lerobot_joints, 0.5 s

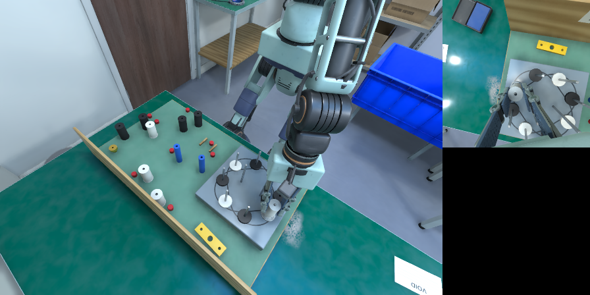R joints -22 45 6 104 -12 20 10, 515 241 98, 17 9 -98, 44 -90 -1, 29. Torso joints 308. Base. Camera 760 233 589, -49 -34 -80, -63 77 6
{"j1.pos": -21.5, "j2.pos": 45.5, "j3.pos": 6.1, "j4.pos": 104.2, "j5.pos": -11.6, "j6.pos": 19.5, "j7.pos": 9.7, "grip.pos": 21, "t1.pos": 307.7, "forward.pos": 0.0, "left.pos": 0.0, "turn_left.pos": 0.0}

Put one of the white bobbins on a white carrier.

{"j1.pos": -21.6, "j2.pos": 46.4, "j3.pos": 5.9, "j4.pos": 104.1, "j5.pos": -11.8, "j6.pos": 18.6, "j7.pos": 9.7, "grip.pos": 33, "t1.pos": 307.6, "forward.pos": -0.1, "left.pos": -0.1, "turn_left.pos": 0.0}
